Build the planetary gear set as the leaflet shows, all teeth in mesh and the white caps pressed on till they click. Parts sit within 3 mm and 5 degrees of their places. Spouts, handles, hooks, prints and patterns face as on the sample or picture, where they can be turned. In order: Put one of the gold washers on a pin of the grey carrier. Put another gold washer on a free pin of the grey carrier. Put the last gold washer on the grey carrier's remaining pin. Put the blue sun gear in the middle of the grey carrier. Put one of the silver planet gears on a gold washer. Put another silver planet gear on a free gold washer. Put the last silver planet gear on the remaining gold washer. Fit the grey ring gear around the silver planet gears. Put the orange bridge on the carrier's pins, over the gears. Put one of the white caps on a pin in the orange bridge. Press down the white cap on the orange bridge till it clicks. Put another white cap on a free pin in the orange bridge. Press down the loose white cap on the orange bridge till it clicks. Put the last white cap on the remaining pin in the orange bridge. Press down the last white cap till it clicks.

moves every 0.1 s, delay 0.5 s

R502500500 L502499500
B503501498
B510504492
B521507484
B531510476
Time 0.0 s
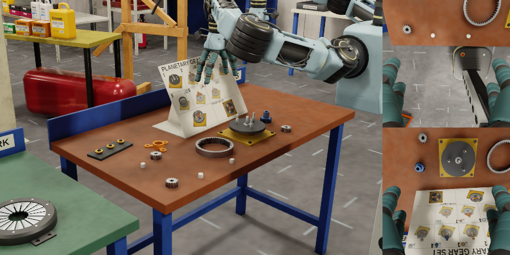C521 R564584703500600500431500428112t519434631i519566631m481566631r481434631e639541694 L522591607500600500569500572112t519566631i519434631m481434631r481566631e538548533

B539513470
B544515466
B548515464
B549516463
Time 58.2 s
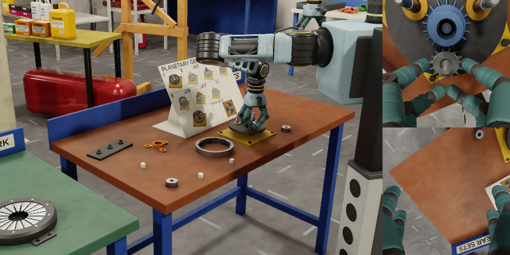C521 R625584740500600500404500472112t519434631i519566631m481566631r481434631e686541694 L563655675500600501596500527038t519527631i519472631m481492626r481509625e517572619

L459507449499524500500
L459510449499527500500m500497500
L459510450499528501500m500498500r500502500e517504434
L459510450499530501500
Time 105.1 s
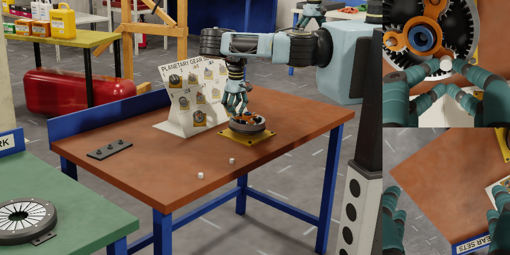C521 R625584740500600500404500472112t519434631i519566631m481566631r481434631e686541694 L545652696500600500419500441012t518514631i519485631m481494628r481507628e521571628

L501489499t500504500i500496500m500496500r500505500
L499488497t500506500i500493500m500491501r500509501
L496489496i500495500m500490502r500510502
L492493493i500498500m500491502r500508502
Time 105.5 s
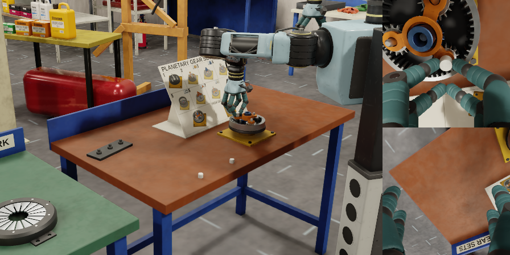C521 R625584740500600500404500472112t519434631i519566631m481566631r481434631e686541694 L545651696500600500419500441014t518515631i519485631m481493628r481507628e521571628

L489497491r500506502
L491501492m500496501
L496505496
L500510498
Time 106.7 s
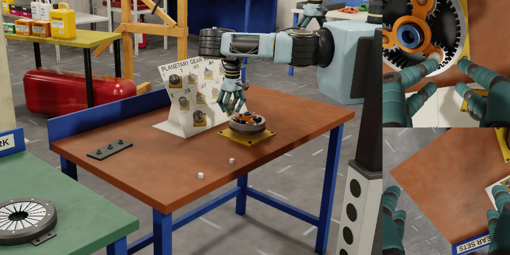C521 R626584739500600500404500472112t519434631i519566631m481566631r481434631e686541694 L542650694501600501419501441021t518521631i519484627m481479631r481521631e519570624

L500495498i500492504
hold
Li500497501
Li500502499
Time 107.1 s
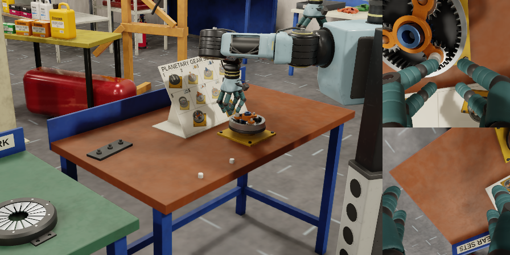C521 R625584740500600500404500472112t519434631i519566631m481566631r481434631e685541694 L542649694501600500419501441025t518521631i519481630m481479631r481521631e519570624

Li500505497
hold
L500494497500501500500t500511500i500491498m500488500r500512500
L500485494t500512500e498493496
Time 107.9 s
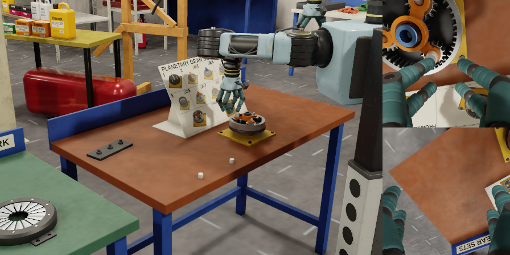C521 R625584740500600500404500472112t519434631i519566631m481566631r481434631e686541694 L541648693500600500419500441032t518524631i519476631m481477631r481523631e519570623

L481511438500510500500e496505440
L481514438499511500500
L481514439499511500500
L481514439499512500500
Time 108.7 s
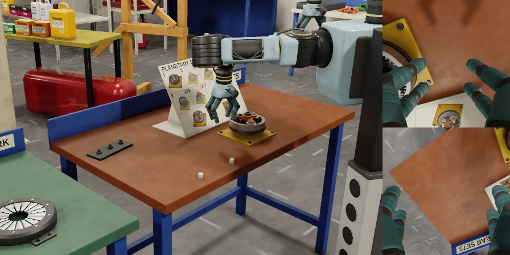C521 R625584740500600500404500472112t519434631i519566631m481566631r481434631e686541694 L530648661500600501409500458050t518533631i519467631m481467631r481533631e515570588

L481514440500511501500
L481514440500510501500
L481514441499509500500e528493468
L482515444499508500500
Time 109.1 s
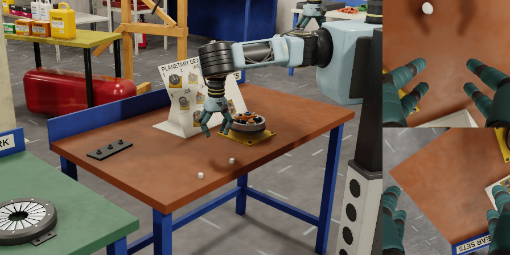C521 R625584740500600500404500472112t519434631i519566631m481566631r481434631e686541694 L522653638500600501404501472050t518533631i519467631m481467631r481533631e523570566

L485516454
L491516468500503501500
L495512483
L498506493
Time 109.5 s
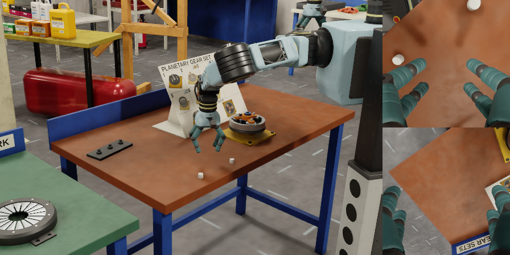C521 R625584740500600500404500472112t519434631i519566631m481566631r481434631e685541694 L515659616500600501401500485050t518533631i519467631m481467631r481533631e534567551

L500501498
hold
hold
L503505499t500488500i500512500m500512500r500488500
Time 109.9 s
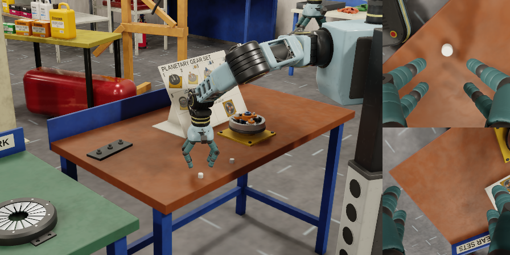C521 R625584740500600500404500472112t519434631i519566631m481566631r481434631e685541694 L510665603500600501401500490050t518533631i519467631m481467631r481533631e539566546

L504512499
L504515499t500488500i500512500m500512500r500488500e494507504
L502514499t500488500i500512500m500512500r500488500
Lt500498499i500503499m500503499r500497499
L502503499t500495498i500509497m500508497r500492497
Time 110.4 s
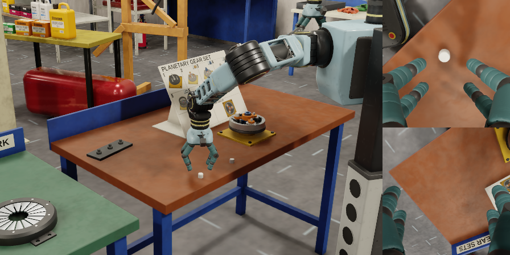C521 R625584740500600500404500472112t519434631i519566631m481566631r481434631e685541694 L510665602500600500401500490049t518533631i519467631m481468631r481532631e539566547

Lt500499500i500501500m500501500r500499500
Lt500495499i500505499m500505499r500495499
Lt500493498i500509497m500508498r500492498
Lt500493498i500511496m500509497r500491497
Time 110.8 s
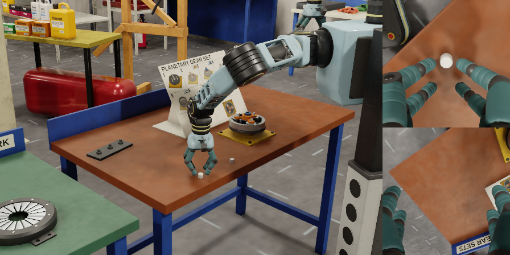C521 R625584740500600500404500472112t519434631i519566631m481566631r481434631e685541694 L511671602500600500401500490018t518516631i519482631m481483631r481517631e537568548

hold
Lt500494498i500511496m500504499
hold
hold
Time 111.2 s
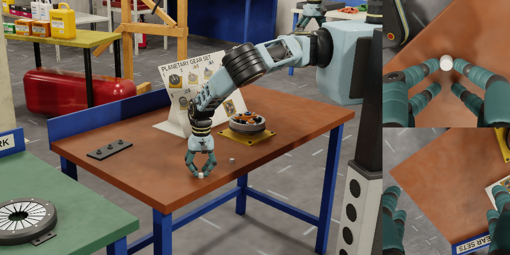C521 R625584740500600500404500472112t519434631i519566631m481566631r481434631e685541694 L511671602500600500401500490014t518515630i519485630m481487630r481513630e537568548

L501489500
L502478503
L509468515500501500500
L517465529500502500500e499498501
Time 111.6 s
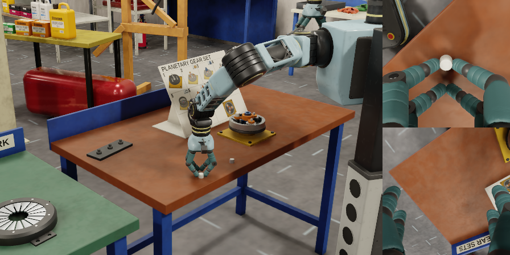C521 R625584740500600500404500472112t519434631i519566631m481566631r481434631e685541694 L511671602500600500401500490012t518514630i519485630m481493628r481507628e537568548

L525468542500503500500e489504511
L529474550500504500500e480507518
L531480555500505500500e471508529
L531484555500505499500e467508538
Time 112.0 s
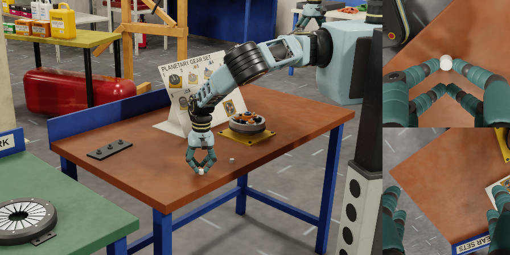C521 R625584740500600500404500472112t519434631i519566631m481566631r481434631e685541694 L512663606500600500400500490012t518514630i519485630m481493628r481507628e539566547

L532487556500505499500e466509545
L532488556500505500500
L532487556501505500500
L532487556501505500500
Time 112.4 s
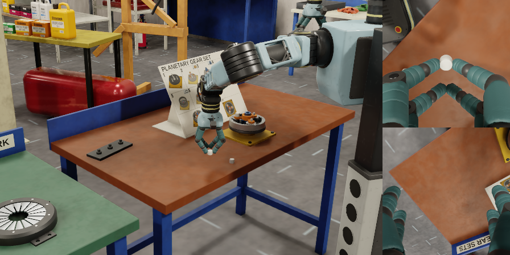C521 R625584740500600500404500472112t519434631i519566631m481566631r481434631e685541694 L521655621499600500400499494012t518514630i519485630m481493628r481507628e533568552

L532488556501505499500
L532488556500505499500
L532488555500505500500
L532488555501504500500e498495569
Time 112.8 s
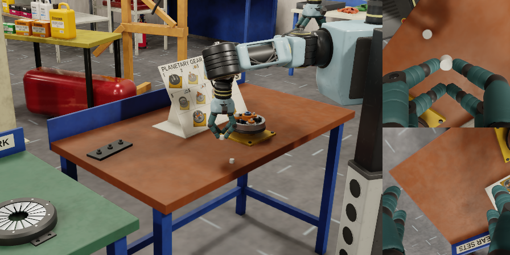C521 R625584740500600500404500472112t519434631i519566631m481566631r481434631e685541694 L534650645500600500400500502012t518514630i519485630m481493628r481507628e520570571

L533488556501504500500
L532488556501504500500
L532489556501504500500
L532492555501504500500
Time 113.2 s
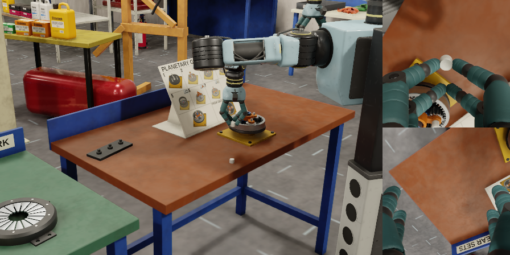C521 R625584740500600500404500472112t519434631i519566631m481566631r481434631e685541694 L544646663500600499400500507012t518514630i519485630m481493628r481507628e514570596

L530499552
L527506547501502500500e525503547
L518514531e519505531
L509517516502501500500e511507516
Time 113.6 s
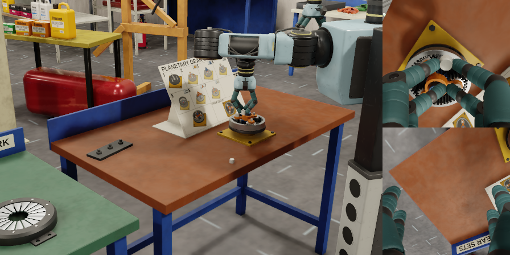C521 R625584740500600500404500472112t519434631i519566631m481566631r481434631e686541694 L557642686500600499401500513012t518514630i519485630m481493628r481507628e518568620

L502513504e503505504
hold
hold
hold
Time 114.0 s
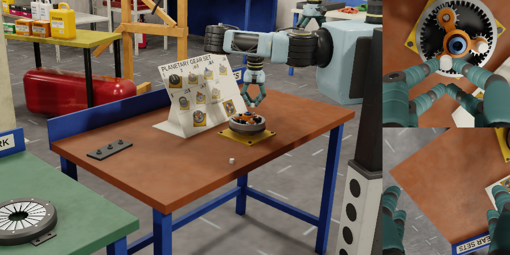C521 R625584740500600500404500472112t519434631i519566631m481566631r481434631e686541694 L566645702500600499401500515012t518514630i519485630m481493628r481507628e526569638

L500500499500500500500
L501501499
L501504499
L502508499
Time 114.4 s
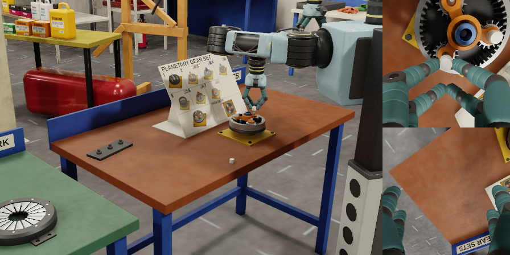C521 R625584740500600500404500472112t519434631i519566631m481566631r481434631e686541694 L566647702500600500401500515012t518514630i519485630m481493628r481507628e527571639

L502511499
L502511498
L501507498
hold
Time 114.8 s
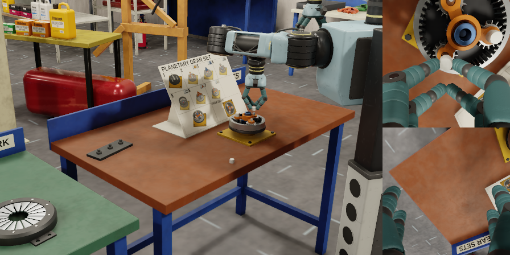C521 R625584740500600500404500472112t519434631i519566631m481566631r481434631e685541694 L566648702500600500401500515012t518514630i519485630m481493628r481507628e527571639

hold
hold
Lt500497499i500505499m500501500r500499500
L501497499t501500500i500501500m500499500r500500501
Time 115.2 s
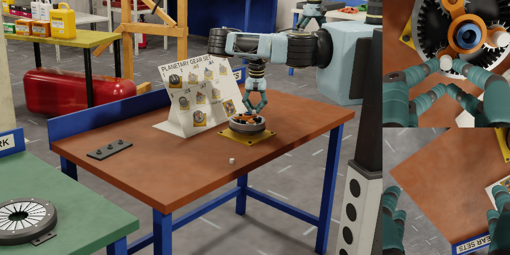C521 R625584740500600500404500472112t519434631i519566631m481566631r481434631e685541694 L566652702500600500401500515012t518514630i519485630m481493628r481507628e528573640

L501494499t500502500i500498500m500498500r500502500
L500490499t500504500i500496500m500496500r500504500
L498488500t500504500i500496500m500495500r500505500
L495489500t500503500m500494501r500506501
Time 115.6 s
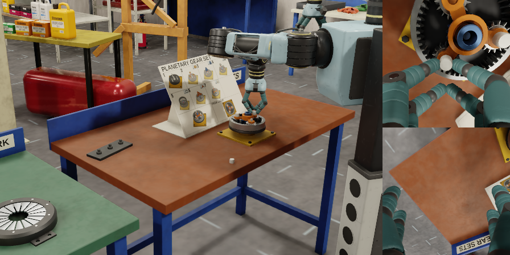C521 R625584740500600500404500472112t519434631i519566631m481566631r481434631e686541694 L566652702500600500401500515013t518514630i519485630m481493628r481507628e528573640

L490493501t500502500m500492502r500507502
L486497502t500502500i500499500m500493502r500507502
L489501501m500494502r500506502
L495505500i500499500m500496501r500504501
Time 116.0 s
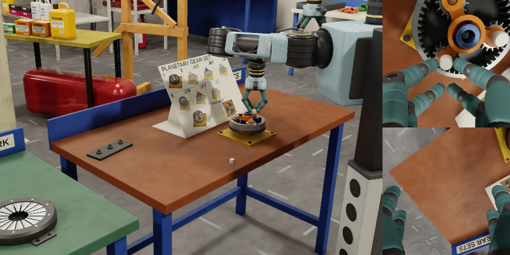C521 R625584740500600500404500472112t519434631i519566631m481566631r481434631e686541694 L566648702500600500401500516021t519518631i519481631m481489628r481511628e527572639

L499510499
L501513499r500502500
L501515499i500499501
L499517499m500499500
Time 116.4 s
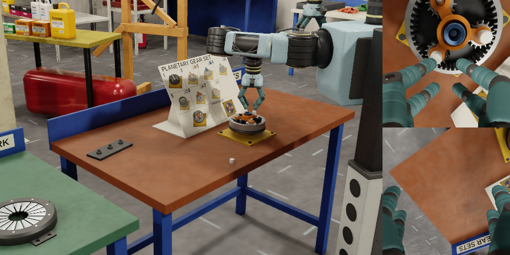C521 R625584740500600500404500472112t519434631i519566631m481566631r481434631e685541694 L561648703500600500401500515025t519520631i519480631m481481631r481519630e526571638

L498517500i500495503
L497513500i500492505
L496502500i500491506e500498500
L496493500i500489507e498492498
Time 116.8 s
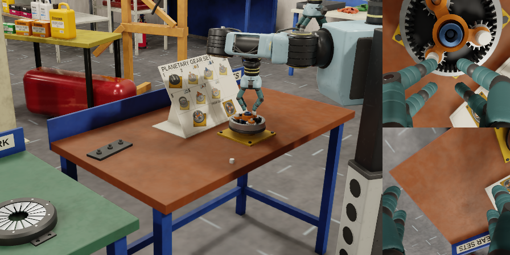C521 R625584739500600500404500472112t519434631i519566631m481566631r481434631e685541694 L562649703501600500401501515022t519521631i519483628m481480631r481521631e527572638

L498492499i500489507
Li500491505
hold
hold
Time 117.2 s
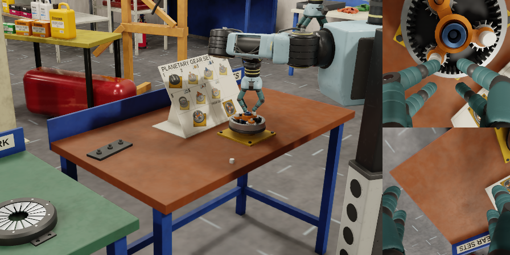C521 R626584739500600500404500472112t519434631i519566631m481566631r481434631e685541694 L562650703501600499401501515021t519521631i519484627m481479631r481521631e527573639

Li500498500
L500497500t500506500i500497498m500494500r500506500
L500489499500497500500t500512500i500493497m500488500r500512500
L499480494500494500500i500494497
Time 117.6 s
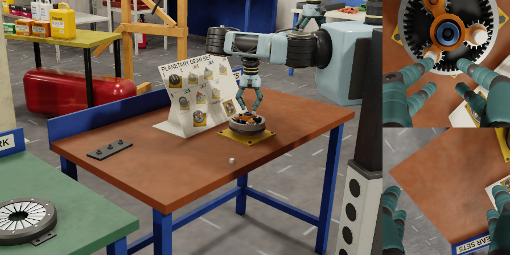C521 R625584740500600500404500472112t519434631i519566631m481566631r481434631e685541694 L561648703500600500401500515030t519521631i519475634m481479631r481521631e526571638

L494477478500486500500
L487481460500478500500
L483492448500471500500
L481502444499467500500
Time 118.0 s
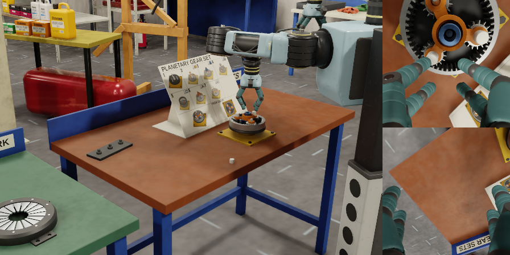C521 R625584740500600500404500472112t519434631i519566631m481566631r481434631e685541694 L561647703500600500401500514039t519526631i519471633m481474631r481526631e526570638

L482508445499465500500
L483511448499465500500
L484513449499465500500
L484513450499465500500
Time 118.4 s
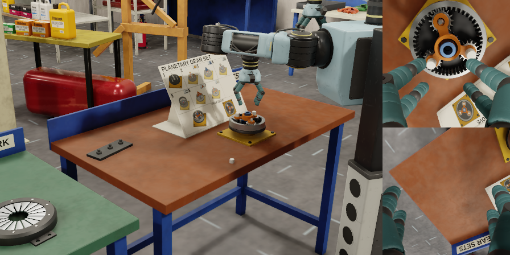C521 R625584740500600500404500472112t519434631i519566631m481566631r481434631e686541694 L556640689500600501401500485049t519532631i519467631m481468631r481533631e520568626

L484513451499465500500
L484513451499465500500
L484514450500465500500
L484515448500465500500
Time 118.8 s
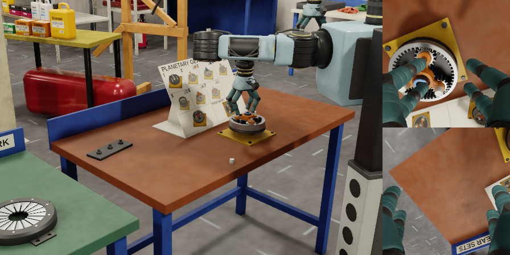C521 R625584740500600500404500472112t519434631i519566631m481566631r481434631e685541694 L550644672500600501414500449049t519532631i519467631m481467631r481533631e515570607

L483516446499466500500
L482519444499468500500
Re498501501 L483523447499473500500e523495453
L485527453500480500500
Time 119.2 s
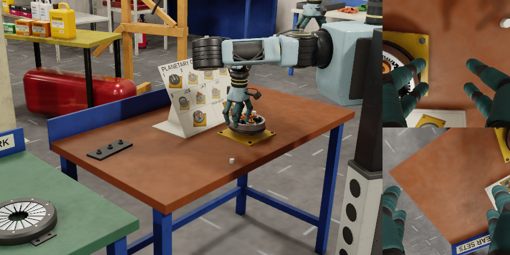C521 R625584740500600500404500472112t519434631i519566631m481566631r481434631e685541694 L544649654500600501445500416049t519532631i519467631m481467631r481533631e516571586

L490526469500489500500
L495523484
L499514495
L501506499
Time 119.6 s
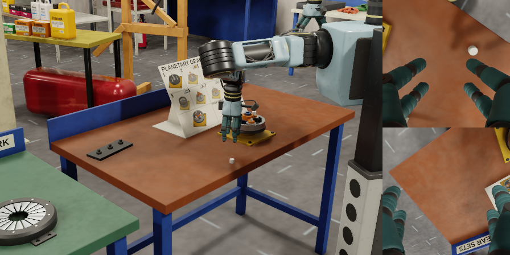C521 R625584740500600500404500472112t519434631i519566631m481566631r481434631e685541694 L537656635500600500483500401049t519532631i519467631m481467631r481533631e523569566

hold
hold
hold
L501505499t500494500i500506500m500506500r500494500
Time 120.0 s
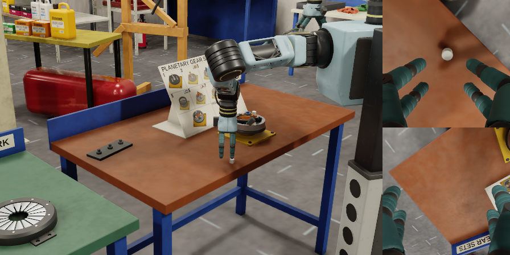C521 R625584740500600500404500472112t519434631i519566631m481566631r481434631e685542694 L534665627500600500493500400050t519532631i519467631m481467631r481533631e525568562

L502512499t500488500i500512500m500512500r500488500
L502515499i500512500m500512500r500488500
L502513499t500489500i500512500m500512500r500488500
L501508499t500489500i500512500m500511500r500489500
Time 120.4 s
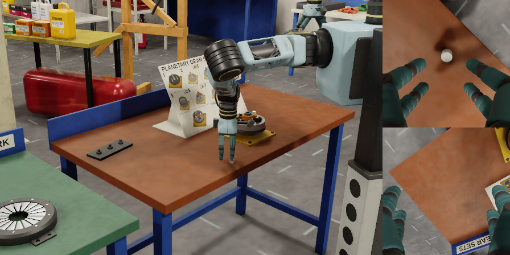C521 R625584740500600500404500472112t519434631i519566631m481566631r481434631e685541694 L534665626500600500493500400050t519532631i519467631m481467631r481533631e525568562

Lt500498500i500504499m500504499r500497499
Lt500495498i500509497m500509497r500491497
Lt500493497i500511496m500511496r500489496
Lt500493498
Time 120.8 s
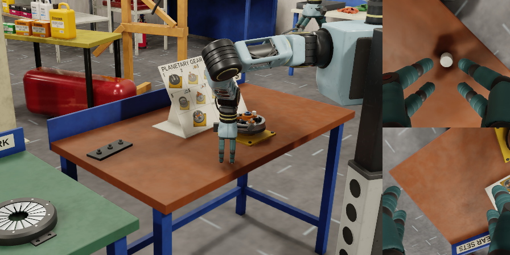C521 R625584740500600500404500472112t519434631i519566631m481566631r481434631e685542694 L534671626500600500493500400022t519518631i519481631m481481631r481519631e523569566

Lr500495498
hold
hold
L502489501500497501500i500510496
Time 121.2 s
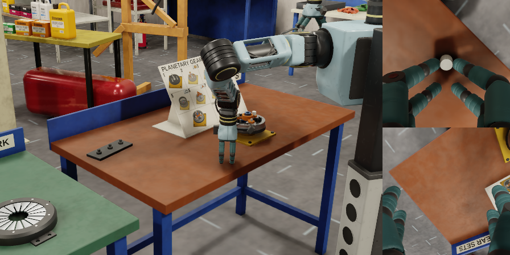C521 R625584740500600500404500472112t519434631i519566631m481566631r481434631e685541694 L534671626500600500493500400013t519514630i519486630m481492628r481509628e523569566

L502478504500493501500
L505467517500485500500
L508463530500477500500
L510464540500471500500
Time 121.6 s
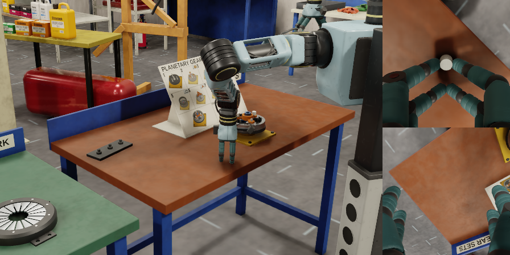C521 R625584740500600500404500472112t519434631i519566631m481566631r481434631e685541694 L534671626500600500493500400013t519514630i519486630m481494628r481507627e523569566

L511467544500467500500
L512471544500466500500
L514474543500465500500
L516476542500465500500
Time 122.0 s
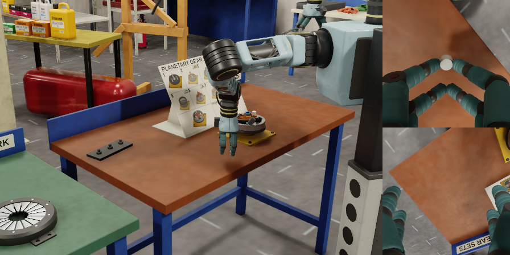C521 R625584739500600500404500472112t519434631i519566631m481566631r481434631e685541694 L535661632500600500510500400012t519514630i519486630m481494628r481507627e523569566

L519479542500465500500
L525483543501466500500e491496554
L531488543501466500500e496494558
L537494541501468500500e500494560
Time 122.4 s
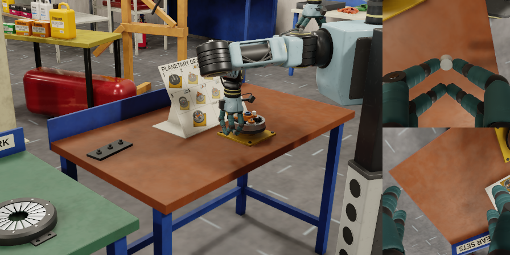C521 R625584740500600500404500472112t519434631i519566631m481566631r481434631e685541694 L539650648500600500550500413012t519514630i519486630m481494628r481507627e518571579

L539501537501472500500
L531508527501481500500
L520512516501490500500
L509509507
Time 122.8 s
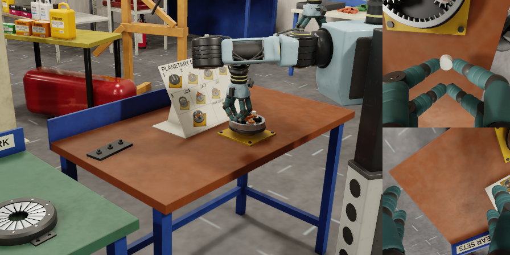C521 R625584740500600500404500472112t519434631i519566631m481566631r481434631e685541694 L549644666500600499585500447012t519514630i519486630m481494628r481507627e514569598

hold
hold
L501500499
hold
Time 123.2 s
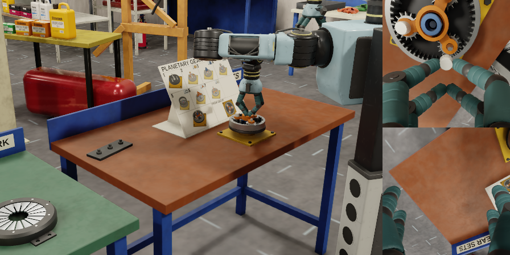C521 R625584740500600500404500472112t519434631i519566631m481566631r481434631e686541694 L559646675499600499594500467012t519514630i519486630m481494628r481507627e516569615

hold
hold
L501504499500499500500
L502509499
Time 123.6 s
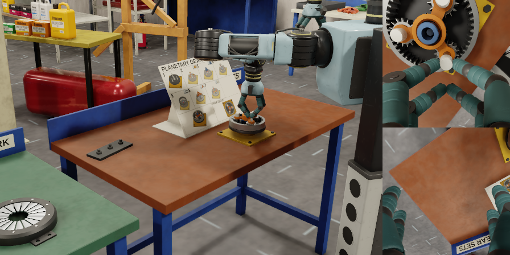C521 R625584740500600500404500472112t519434631i519566631m481566631r481434631e686541694 L560647676500600500595500467012t519514630i519486630m481494628r481507627e517570616

L502511499
L502510499
L501506499
hold
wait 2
